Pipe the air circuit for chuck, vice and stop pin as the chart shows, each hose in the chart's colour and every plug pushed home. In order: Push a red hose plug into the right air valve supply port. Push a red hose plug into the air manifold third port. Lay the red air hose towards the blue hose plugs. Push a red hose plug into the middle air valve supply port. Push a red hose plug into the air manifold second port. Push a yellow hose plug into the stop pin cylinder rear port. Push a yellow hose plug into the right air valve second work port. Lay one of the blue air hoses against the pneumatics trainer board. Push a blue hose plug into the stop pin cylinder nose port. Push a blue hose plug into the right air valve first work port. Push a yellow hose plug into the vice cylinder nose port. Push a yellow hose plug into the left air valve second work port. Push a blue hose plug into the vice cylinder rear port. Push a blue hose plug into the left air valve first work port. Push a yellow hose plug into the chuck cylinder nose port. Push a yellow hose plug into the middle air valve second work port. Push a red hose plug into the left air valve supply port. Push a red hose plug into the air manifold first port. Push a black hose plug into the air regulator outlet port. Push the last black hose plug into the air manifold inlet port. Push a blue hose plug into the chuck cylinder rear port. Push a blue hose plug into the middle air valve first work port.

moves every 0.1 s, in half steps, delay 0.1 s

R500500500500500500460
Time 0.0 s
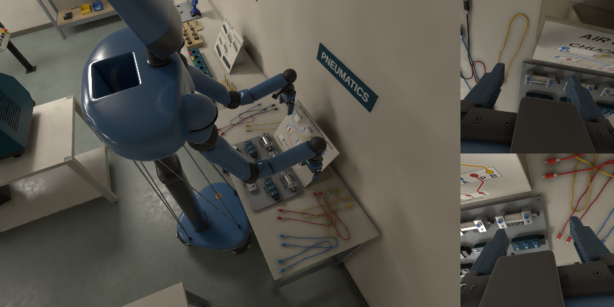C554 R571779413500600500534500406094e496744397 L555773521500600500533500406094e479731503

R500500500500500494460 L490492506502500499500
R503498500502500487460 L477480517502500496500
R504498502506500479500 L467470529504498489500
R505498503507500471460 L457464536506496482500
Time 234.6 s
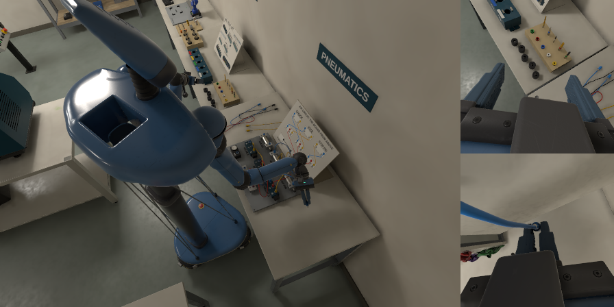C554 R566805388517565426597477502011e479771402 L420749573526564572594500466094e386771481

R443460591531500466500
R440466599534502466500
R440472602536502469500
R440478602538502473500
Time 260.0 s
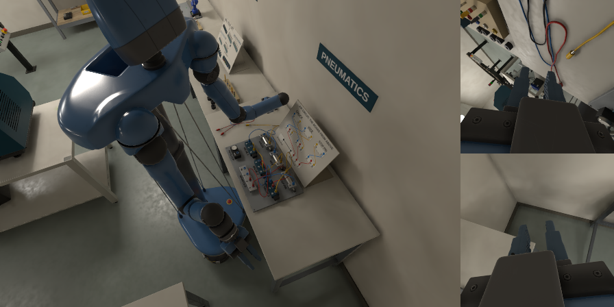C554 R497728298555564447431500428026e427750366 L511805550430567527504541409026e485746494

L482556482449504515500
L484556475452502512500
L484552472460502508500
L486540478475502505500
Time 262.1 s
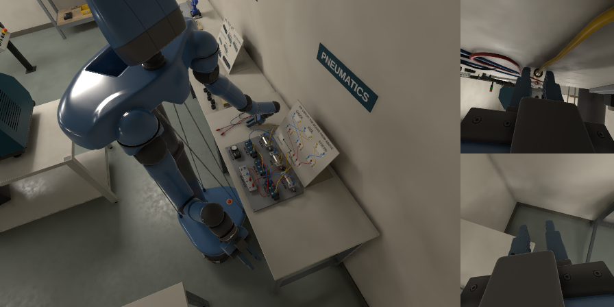C554 R497729298555564447431500428026e427750366 L497828543423564499501500400022e494740505

hold
hold
hold
hold
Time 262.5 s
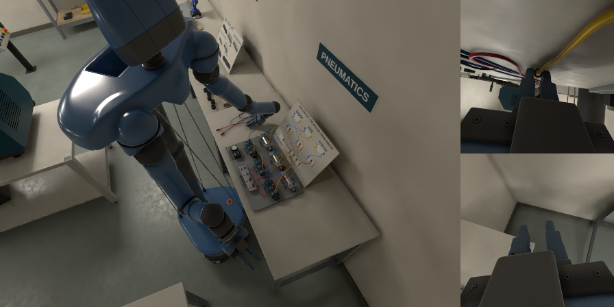C554 R497729298555565447431500428026e427750366 L497828542423564499501500400012e494740505

hold
hold
hold
L504492505503502497500
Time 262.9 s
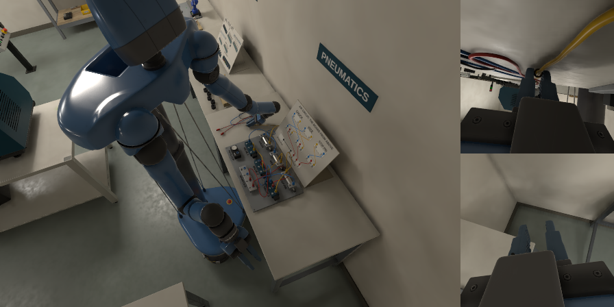C554 R497729298555565447431500428026e427750366 L497828542423564499501500400012e494740505

L514480507506502498500
L528468502512504495500
L544458496519508492500
L558452485526512488500
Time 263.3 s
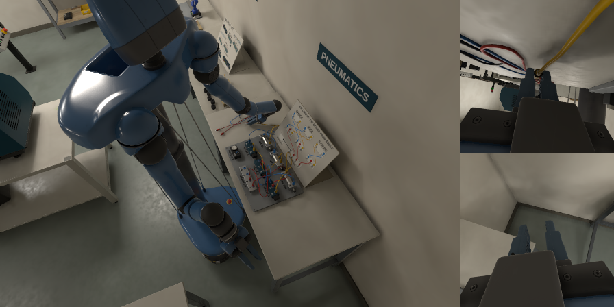C554 R498728298555564447431500428026e427750366 L502823543426567506499507400012e489744499

L570450477531514484500
L576450466534514479500
L579448454535512473500
L575448441535512467500
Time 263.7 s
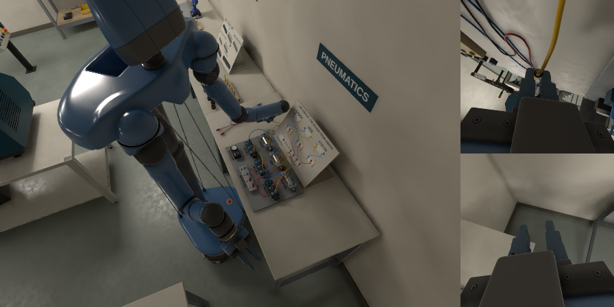C554 R498729298555564447431500428026e427750366 L518812537438572530491532406012e483748487

L572450430533512464500
L564454421530510461500
L556456415527510458500
L547460407522510455500
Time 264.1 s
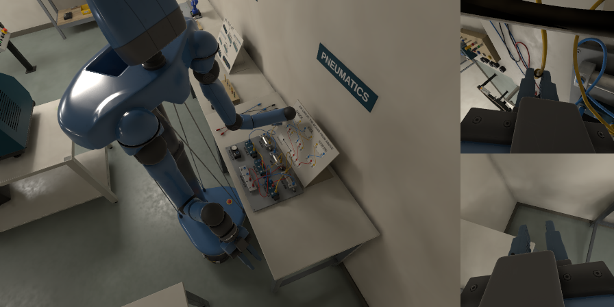C554 R497728298555564447431500428026e427750366 L533801521462576553496556417012e475750479

L539462401515508453500
L528468397511508451500
L518474395507506449500
L505480393501504452500
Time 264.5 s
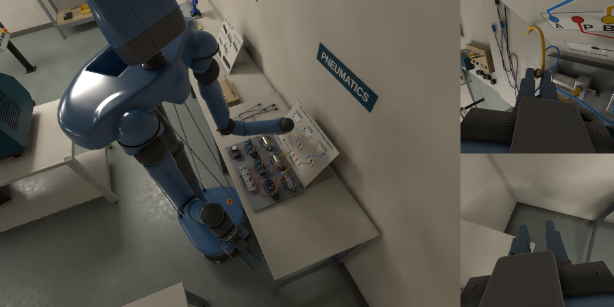C554 R498729298555564447431500428026e427750366 L541793499494577564513564424012e464752475

L496486390495506451500
L485496394489504454500
L475502397484504456500
L466510402479502457500
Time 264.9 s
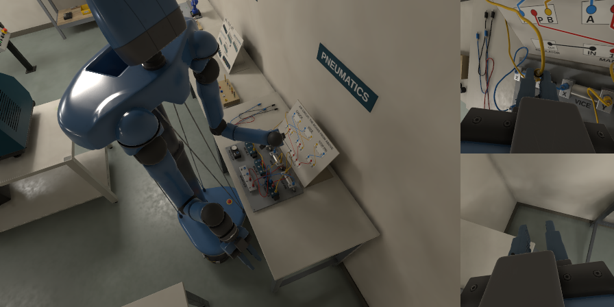C554 R497729298555564447431500428026e427750366 L539791475524576561533553421012e454752479

L457518407475502461500
L450526414471502467500
L444534422468502469500
L436546431465500475500
